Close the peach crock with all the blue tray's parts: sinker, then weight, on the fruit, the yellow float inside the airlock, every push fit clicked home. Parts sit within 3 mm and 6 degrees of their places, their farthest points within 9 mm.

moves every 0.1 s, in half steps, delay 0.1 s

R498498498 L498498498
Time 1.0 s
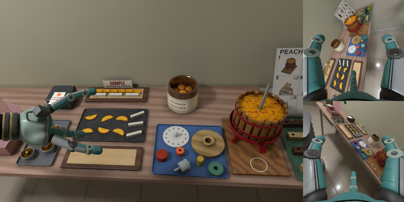C544 R546618269443533576582510557142t500418647i571541647m429541647e573656185 L455603340583545534539498408142t500582647i571459647m429459647e355622335

R498492498 L498492498
R498480498e500482500 L498480498e500484500
R498462498e500464500 L498462498e500466500
R498444498e500446500 L498444498e500450500
R497434496e504436501 L497434496e502440502
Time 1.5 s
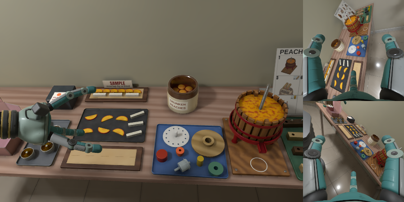C544 R546615269443533576582511557142t500418647i571541647m429541647e573654185 L455601340582545534539498408142t500582647i571459647m429459647e355619335

R497434496e506436501 L498434498e504442501
R498440498e504442501 L498442498e502448502
R498446498e502446502 L498446498e502452502
R498450500e500452502 L498450498e500454500
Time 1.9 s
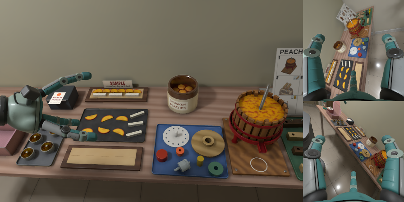C544 R546605268443533575582511557142t500418647i571541647m429541647e574643185 L455590340582545534539498408142t500582647i571459647m429459647e355609336

R498452498e498454500 L498452498e500456500
R498460498e494460499 L498460498e498460498
R498474498 Le495472497
hold
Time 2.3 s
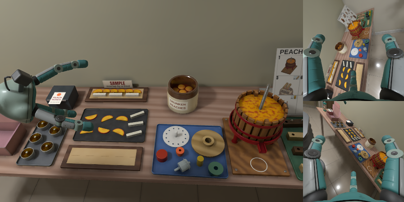C544 R546597269443533576582511557142t500418647i571541647m429541647e573635185 L455582340582545534539498408142t500582647i571459647m429459647e355601336

hold
L498496498
L498494498
hold
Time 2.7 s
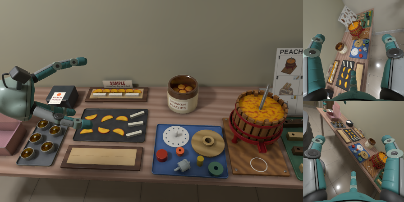C544 R546596269443533576582511557142t500418647i571541647m429541647e573634185 L455581340582545534539498408142t500582647i571459647m429459647e354599335

hold
B504502495
B513504485
B524508473
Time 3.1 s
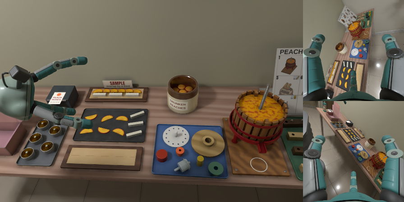C544 R547596268444533576582510556142t500418647i571541647m429541647e573634185 L456581340583545534539499408142t500582647i571459647m429459647e355599336

B534511462
B542514452
R497498507 B550516443
B556517437
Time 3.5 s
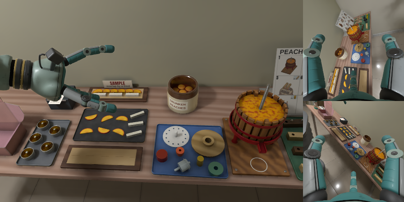C544 R553596271453533582588511547142t500418647i571541647m429541647e570634185 L470581352586545524528498404142t500582647i571459647m429459647e367599356

B559518433
B560518431
B560518431
B558517434
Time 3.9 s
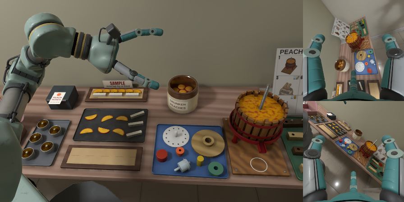C544 R563596274469533589595511530142t500418647i571541647m429541647e564634185 L497581369589545508510498401142t500582647i571459647m429459647e396599391

B553516440
B546514447
B538512456
B528510467
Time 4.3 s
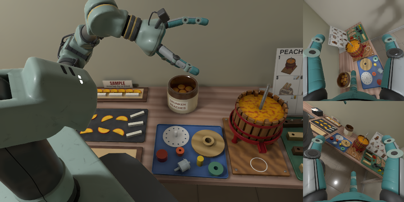C544 R572596275482533593598511515142t500418647i571541647m429541647e559634187 L521581379589545495495498400142t500582647i571459647m429459647e429599418

B518507479
B508503490
hold
hold
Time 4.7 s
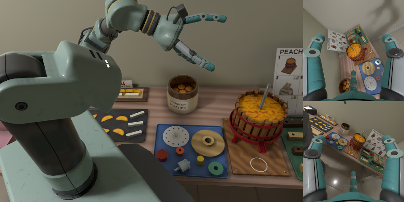C544 R576596274488533594599511509142t500418647i571541647m429541647e557634187 L532581381589545489488498401142t500582647i571459647m429459647e443599427

hold
hold
hold
hold
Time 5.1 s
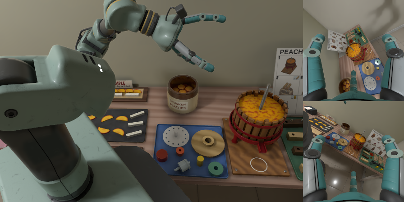C544 R576596273488533594599511509142t500418647i571541647m429541647e557634187 L532581380589545489488498401142t500582647i571459647m429459647e443599427

hold
hold
L494510501501500504500t500496500i496502500m504502500
L493528506500500508500t500488500i489506500m511506500
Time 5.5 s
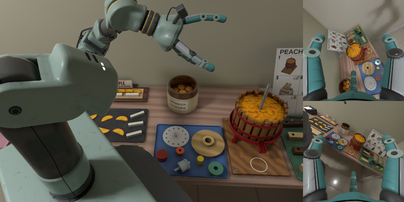C544 R576596274488533594599511509142t500418647i571541647m429541647e557634187 L532581381589545489488498401142t500582647i571459647m429459647e443599427

L488554513499498516500t500488500i490506500m510506500
L485572517498496523500t500490500i491506500m509506500
L482592520498496529500t500494500i491506500m509506500
L478606523497496533500t500495500i490505500m510505500
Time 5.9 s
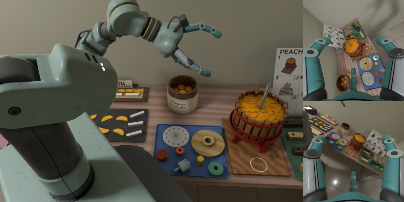C544 R576596274488533594599511509142t500418647i571541647m429541647e557634187 L531591383584553490490497401119t500568647i558467647m442467647e440601427

L476618523497496537500t500495500i490505500m510505500
L477620525498494539500t500494500i490505500m510505500
L477620525500494539500t500492500i490506500m510506500
L478620525500494539500t500492500i490506500m510506500
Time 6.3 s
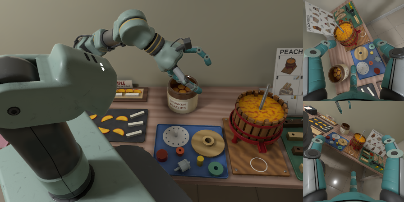C544 R576596274488533594599511509142t500418647i571541647m429541647e557634187 L527611387571570491494494400096t500561647i546473647m454473647e436605427

L477622525500494539500t500491500i490506500m510506500
L478622525500494539500t500492500i490506500m510506500
L477622525501492536500t500492500i489506500m511506500
L478622525501492536500t500489500i489506500m511506500
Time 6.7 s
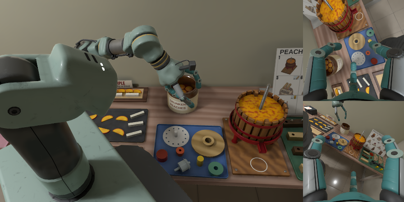C544 R576596274488533594599511509142t500418647i571541647m429541647e557634187 L523633391553584493499492400070t500550647i534480647m466480647e434609426

L478622525501492536500t500488500i489507500m511507500
L478622525502492538500t500488500i489507500m511507500e523536493
L478622525502492538500t500487500i495503500m505503500
L478622523504492538500t500487499i495503499m505503499
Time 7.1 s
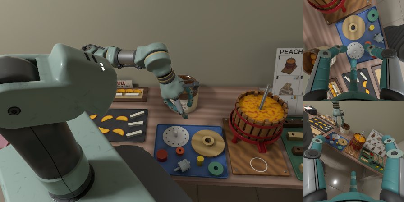C544 R576596274488533594599511509142t500418647i571541647m429541647e557634187 L519655396534594496505494400040t500535647i521488647m479488647e435614425

L480620522503492536500t500490499i498501499m502501499
L480616522503492536500t500493497i487507495m513507495
L484604520502494532500t500498500i499500500m501500500
L485590517504494528500t500494498i493504497m507504497
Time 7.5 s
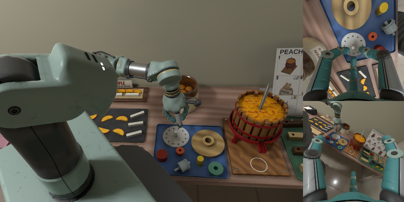C544 R576596274488533594599511509142t500418647i571541647m429541647e557634187 L516676400513599498511497401021t500523645i514492645m486492645e441620424

L488566513504496520500t500483493i483510489m517510489
L493546507503496514500t500501501i501499501m499499501
L495524503t500505504i509495505m490495505
hold
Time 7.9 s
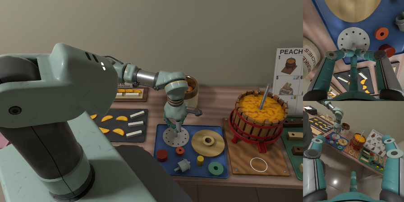C544 R576596274488533594599511509142t500418647i571541647m429541647e557634187 L514687402501600500513500401008t500516644i509495643m491495643e446623422

Lt500502501m494496502
hold
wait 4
L498496498
hold
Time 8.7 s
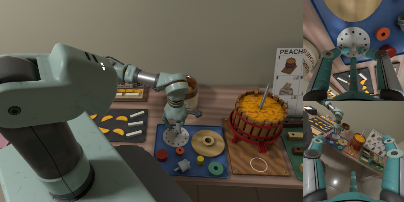C544 R576596274488533594599511509142t500418647i571541647m429541647e557634187 L514688402500600500514500401025t500521646i517490647m482489646e446624422

hold
L498496500
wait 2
L498510500
L498524500
L498538500
L496540501
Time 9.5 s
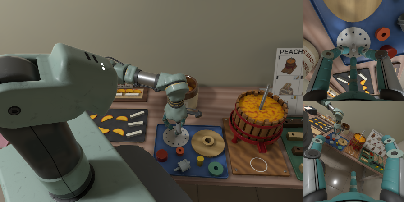C544 R576596273488533594599511509142t500418647i571541647m429541647e557634187 L514689402500600500514500401025t500521646i517490647m482489646e446625422

L498534500
L496528499
hold
L498506498
